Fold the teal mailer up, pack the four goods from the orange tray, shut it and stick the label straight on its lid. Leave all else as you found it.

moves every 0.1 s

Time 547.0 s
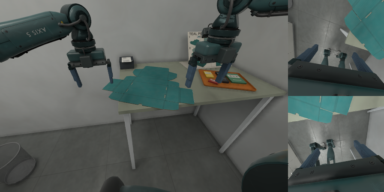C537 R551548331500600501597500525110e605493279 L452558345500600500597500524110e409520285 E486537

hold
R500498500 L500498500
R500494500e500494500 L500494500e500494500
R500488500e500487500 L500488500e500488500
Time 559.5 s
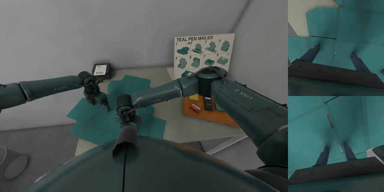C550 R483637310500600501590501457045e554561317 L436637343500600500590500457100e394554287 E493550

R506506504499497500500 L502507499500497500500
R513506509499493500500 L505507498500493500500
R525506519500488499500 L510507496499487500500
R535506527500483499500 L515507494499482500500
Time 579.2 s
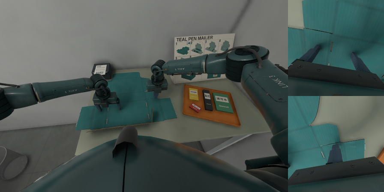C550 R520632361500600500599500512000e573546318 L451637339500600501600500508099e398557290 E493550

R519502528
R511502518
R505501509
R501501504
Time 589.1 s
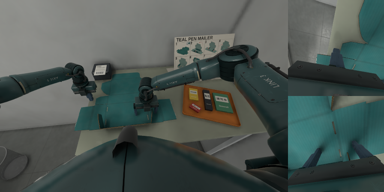C550 R503636334499600501599501512099e567546319 L420632355500600500599500512000e394552289 E493550

hold
L500510501
L501518501
L501517501
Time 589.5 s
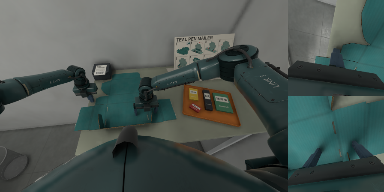C550 R503636334499600501599501512099e567546319 L420637355500600500599500512000e395554289 E493550

L502511502
L505506502
L509505502
L510505502
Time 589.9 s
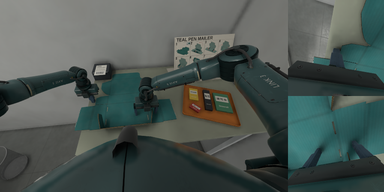C550 R503636334499600501599501512099e567546320 L421637355499600500599501512000e397555290 E493550

L508504501
L507500501
L505495501
L506487501
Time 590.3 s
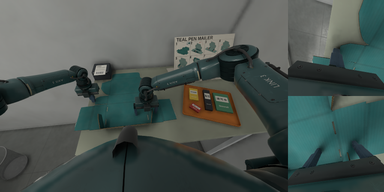C550 R503636333499600501599501512099e567546319 L422636355498600500599501512000e397554290 E493550

L508482502
L512480502
L515480502
L521481503
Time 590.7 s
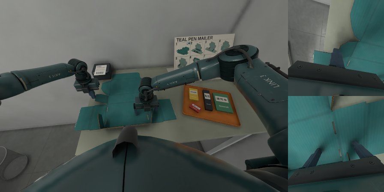C550 R503636334499600501599500512099e567546320 L426627355498600500599502512000e396550290 E493550

L526484504
L533489505
L537497505
L538504506
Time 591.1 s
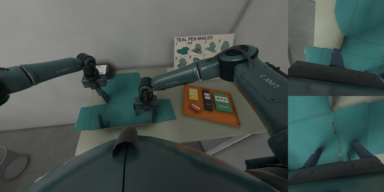C550 R503636333499600501599501512099e567546319 L439622357499600500599501512000e400548294 E493550

L536506506500500499500
L533513505e522505511
L529520505e522508509
L522523504e520512507
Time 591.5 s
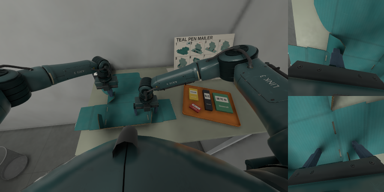C550 R503636334499600501599501512099e567546320 L452628358500600500599500512000e410550299 E493550

L514522503e515511504
L508518502
L502509502500500500536
L491485503
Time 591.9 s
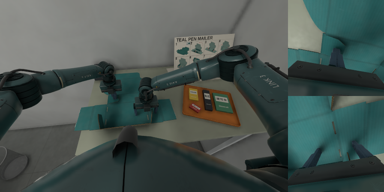C550 R503637334499600501599501512099e567546319 L455633358500600500599500512004e415554300 E493550

L479463504
L472460505
L471471505
L477483504
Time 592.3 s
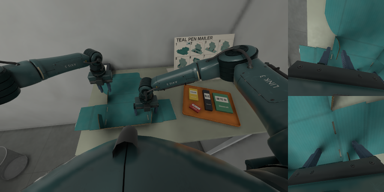C550 R503637334499600501599501512099e567546319 L444618360500600501599500512036e406546298 E493550

L486491503
L493497502
L497500502
hold
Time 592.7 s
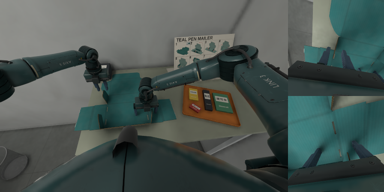C550 R503637334499600501599501512099e567546319 L441616360500600500599500512036e404545297 E493550

hold
hold
hold
L499514502500500500493
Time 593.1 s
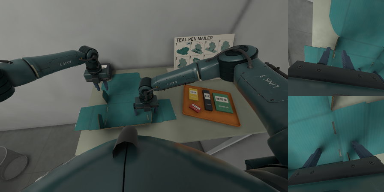C550 R503637334499600501599501512099e567546320 L441616361500600500599500512036e404545297 E493550

L500526503
L502527502
L504521502500500499493
L502513502
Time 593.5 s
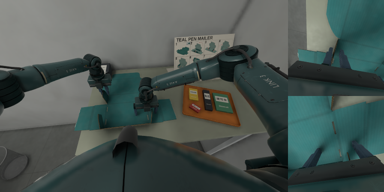C550 R503637334499600501599501512099e567546319 L442626361500600500599500512022e407550297 E493550

L500506502500500500493
hold
L500501501499500500494
hold
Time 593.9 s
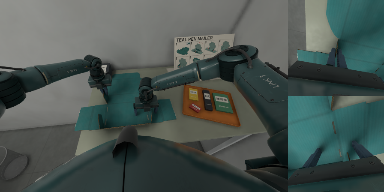C550 R503637334499600501599501512099e567546319 L442626361500600500599500512008e407550297 E493550

L500501502500500500497
hold
L499501500500500500497
L499497495
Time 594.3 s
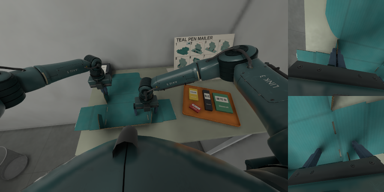C550 R503637333499600501599501512099e567546319 L442626360501600501599499512002e407550297 E493550

L500494489500500501500
L502491482502500501504
L503491475504501501500
L504496470508501501500
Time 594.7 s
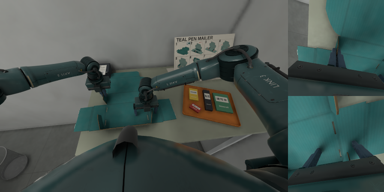C550 R503637333499600500599501513099e567546319 L443623354499599510599499512003e399547293 E493550

L504500468512501502500
L504506466512501503500
L504512466512500503500
L503519469511500502500
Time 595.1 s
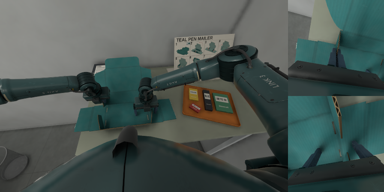C550 R503637334499600501599501513099e567546320 L444623343496594534599500512003e389546285 E493550

R502512500501501499493 L502523474510501501500
R502503499506502500500 L502526479505501501500
R504494498512502501493 L501525485501500501500
R507487499519501501493 L500519491
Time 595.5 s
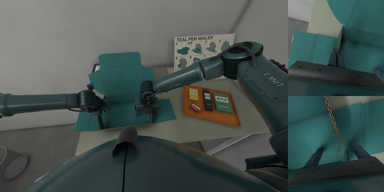C550 R504635332498599513599500512088e568544319 L445629336495589544599500512003e385551280 E493550

R508485501524500502500
R507493502524500503493
R506500504522500503500
R502506510514500502493
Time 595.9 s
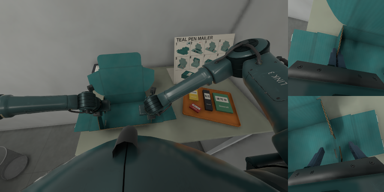C550 R507632333495589545599500512074e571542319 L445630335495590544599500511002e385551280 E493550

R498508517
R496508520501500500493
R496509518
R497513512499500500493
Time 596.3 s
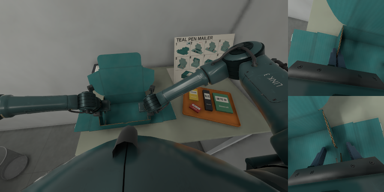C550 R506635341495588547599500512060e570544319 L445630335495590544599500511002e385551280 E493550

R498515506
R499513500500500500493
hold
R501512499500501499493
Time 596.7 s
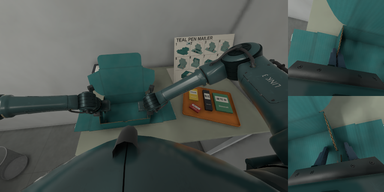C550 R505635342494588546599500512047e569544319 L445630335495590544599500511002e386552280 E493550

hold
R502512499500500500493
hold
R502512499500500499493
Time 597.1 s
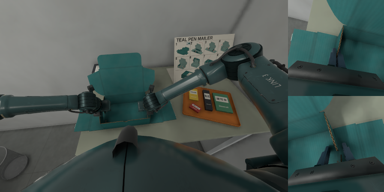C550 R505635342494588547599500512036e570544319 L445630335495590544599500511002e386552280 E493550

hold
R501512499500500499493
hold
R502512499500501500497
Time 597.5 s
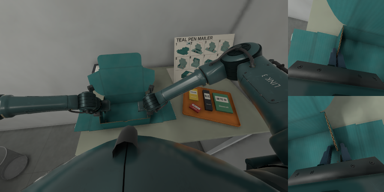C550 R505635342494588547599500512027e569544319 L445630335495590544599500511002e386552280 E493550

R502512499500501500493
R503510499 L499509500502500500500
R502508499499500499493 L499510499506500500500
L499510500504500500500
